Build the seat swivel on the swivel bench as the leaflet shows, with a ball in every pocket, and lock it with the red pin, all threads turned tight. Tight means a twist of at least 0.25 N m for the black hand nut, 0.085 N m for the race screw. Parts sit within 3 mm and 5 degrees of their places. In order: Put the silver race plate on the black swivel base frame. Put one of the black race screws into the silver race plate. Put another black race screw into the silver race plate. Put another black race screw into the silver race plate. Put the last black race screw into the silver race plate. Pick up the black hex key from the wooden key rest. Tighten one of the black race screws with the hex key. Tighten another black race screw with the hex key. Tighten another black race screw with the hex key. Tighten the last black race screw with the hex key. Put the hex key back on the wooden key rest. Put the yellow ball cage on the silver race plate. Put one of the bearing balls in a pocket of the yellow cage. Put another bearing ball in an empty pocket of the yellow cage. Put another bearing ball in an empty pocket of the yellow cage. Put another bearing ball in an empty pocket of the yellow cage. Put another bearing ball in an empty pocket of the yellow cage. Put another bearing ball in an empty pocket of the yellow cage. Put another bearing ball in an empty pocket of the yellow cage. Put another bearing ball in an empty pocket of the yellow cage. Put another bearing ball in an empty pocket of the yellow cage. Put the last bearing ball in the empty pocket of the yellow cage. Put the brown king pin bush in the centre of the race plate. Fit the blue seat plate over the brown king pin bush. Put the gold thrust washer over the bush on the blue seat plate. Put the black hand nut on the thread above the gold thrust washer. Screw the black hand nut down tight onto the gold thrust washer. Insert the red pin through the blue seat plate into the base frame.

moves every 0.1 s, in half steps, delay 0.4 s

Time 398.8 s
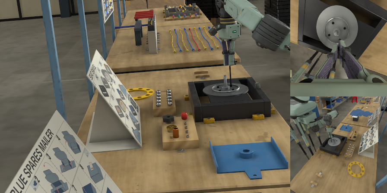C517 R577615703499600494485505599004e597574621

R499500499500618500500e507514490
R499500499500618500500e508514488
R500500500499616499500e500518492
R500500500499616499500e498516493
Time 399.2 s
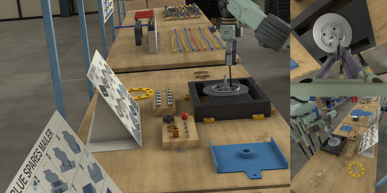C517 R577615703495600498575506566004e599576619

R500500500500620500500e501512496
R500500500500618500500e504502498
R499500501499616501500e505496497
R499500501499618501500e503494500
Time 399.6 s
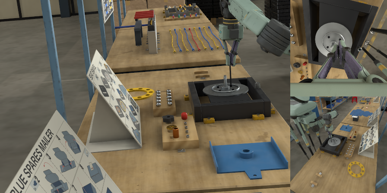C517 R577615703495600503599505484004e599580617

R500500500500616500500e500494503
R500500500500618500500e497496503
R500500500499616501500e500484506
R500500500499620501500e500482506
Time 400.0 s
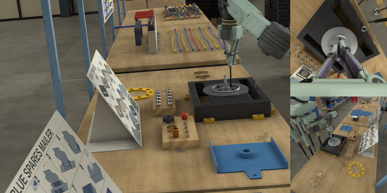C517 R577615704498600505560505420004e600580617

R500500500500610500500e495492506
R500500500501562501500
R500500500501514501500
R499498501499494501500
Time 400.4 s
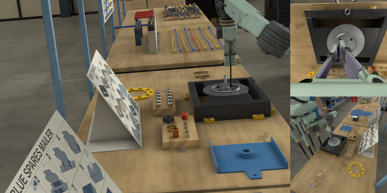C517 R577615704503600504475505403004e600578618

R499496501
hold
R500496500501500501500
hold
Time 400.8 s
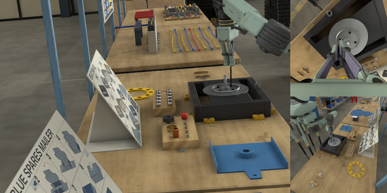C517 R577615703505600503442505419004e599577618

hold
R500498500
R500494500500494500500
R500494500500452500500e528466496
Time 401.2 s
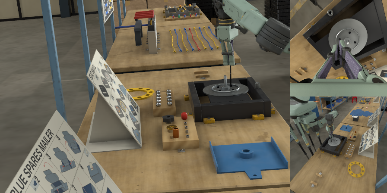C517 R577614704504600503443505418004e599577618

R499498499500408500500
R500500497500388500500e545456492
R501500499501384499500e525482493
R499500499501382501500e512496495
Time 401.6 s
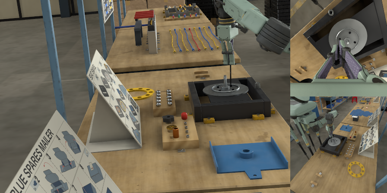C517 R577614704503600504465505406004e602574618

R499500499500384500500e508498497
R501498499500384500500e506494500
R501498499500386500500e504492501
R500500500500382500500e500492503
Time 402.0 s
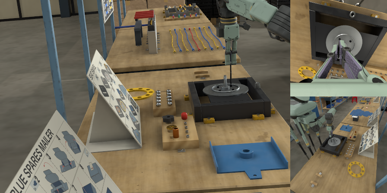C517 R577614703499600505539505408004e608568617

R500500500500382500500e495496506
R500500500500384500500e488500508
R500500500500382500500e486498509
R501500501500382500500e486496509
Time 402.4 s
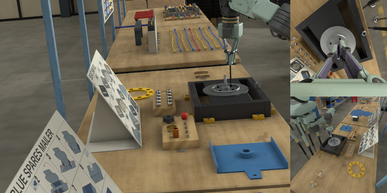C517 R577613703495600503595505471004e609566617

R501500501500382500500e484500509
R500500500500382500500e484502509
R500500500500384500500e486500509
R501500501500382500500e498488509
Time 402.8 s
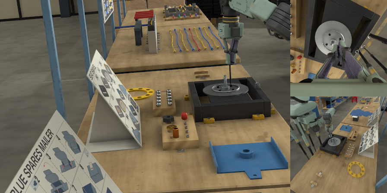C517 R577613703495600499584505554004e606566619

R501500501500384500500e500486508
R500500500500382500500e497494506
R500500500500382500500e492504503
R500500500500386500500e492508500
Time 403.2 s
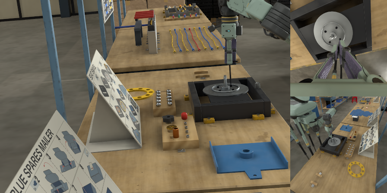C517 R577613703498600495501505600004e604565621

R501500501500384500500e503498500
R500500503500386500500e511490499
R499500501500392500500e526474501
R499500499500430500500
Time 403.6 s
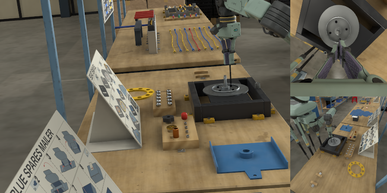C517 R577613703503600495423505564004e603565621

R499500499500476500500
R500502500
R500506500500500500500
R500508500
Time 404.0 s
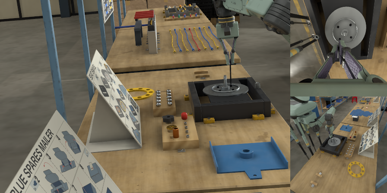C517 R577614704505600498400505508004e607561622

R500506500
R500504500
hold
hold
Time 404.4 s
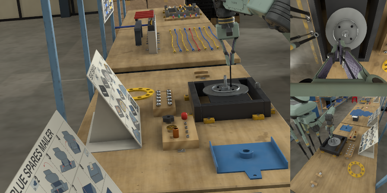C517 R577615704505600498400505506004e607561621

hold
R500500500500548500500
R500500500500598500500e453556496
R500500500500616500500
R501500499501616499500
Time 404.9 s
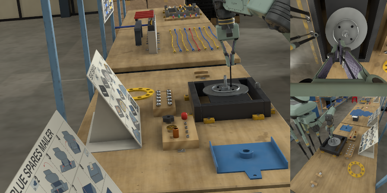C517 R577615704505600498400505506004e607561621

R501500499501618499500e476538500
R500500500501620499500e497508497
R500500500500618500500e508494497
R500500500500616500500e507500495
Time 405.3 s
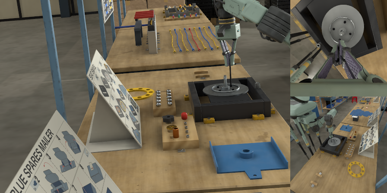C517 R577615704502600495427505568004e597573621

R500500500500616500500e507506493
R500500500501618499500e504516490
R501500499500620500500e505518488
R501500499500618500500e509510490
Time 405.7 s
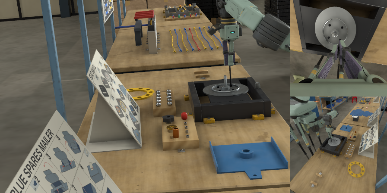C517 R577615703497600495518505598004e598574620

R499500499499620499500e505508494
R499500499499618499500e503512494
R500500500499618499500e503510494
R500500500500618500500e504508496
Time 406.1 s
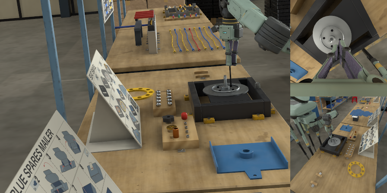C517 R577615703494600499581505558004e599577618

R500500500500616500500e503508494
R500500500500620500500e500506497
R499500501499618501500e497498503
R499500501499618501500e497496503
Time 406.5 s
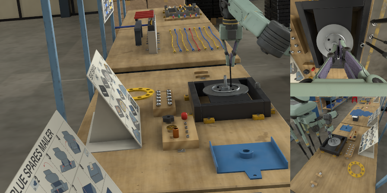C517 R577615703496600503596505473004e600580617

R499500501499620501500e501488501
R500500500500618500500e503484503
R500500500500620500500e497488506
R500500500500610500500e497490503
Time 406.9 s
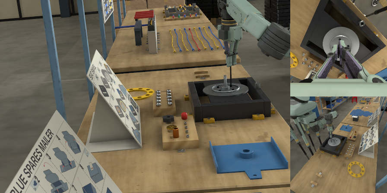C517 R577615704500600506540505409004e600580617

R500500500499560501500
R500500500500514503500e506490500
R500498500
R500496500
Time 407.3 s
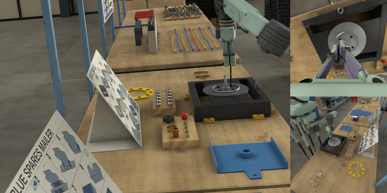C517 R577615704505600504455506411004e599578618

hold
hold
hold
hold
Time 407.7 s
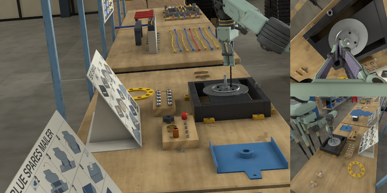C517 R577615704504600503442505418004e600576618

R500496500
R500492500500492500500
R500494500500452500500
R500498500500408500500e548446494
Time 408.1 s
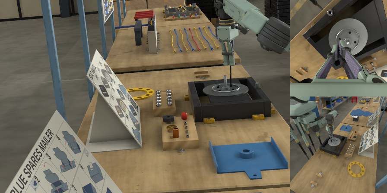C517 R577615704504600503443505418004e600576618

R499500499500388500500e542458495
R499498499501384499500e519490493
R499500499503382500500e508504494
R500500500500384500500e504502496
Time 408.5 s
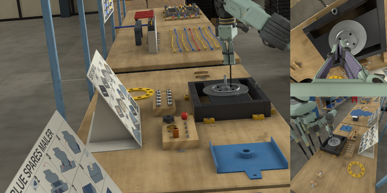C517 R577614704503600504475505403004e605570617

R503500500500386500500e503498500
R501500499500386500500e503492503
R500500497500384500500e502490504
R500500500500382500500e499490507
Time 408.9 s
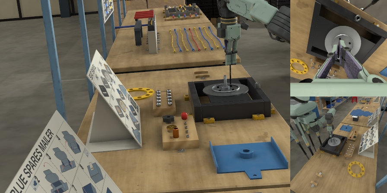C517 R577614703498600505567505426004e608568616

R501500501500384500500e495490509
R501500499500384500500e489496509
R501500499500384500500e485500508
R501500501500382500500e484500509
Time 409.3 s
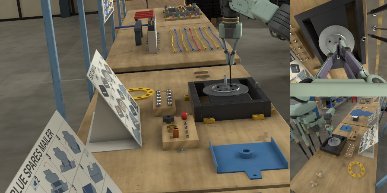C517 R577614703494600501600506503004e608567617

R501500501500382500500e485498511
R500500500500384500500e488496511
R500500500500382500500e489496509
R499500501500384500500e493496507
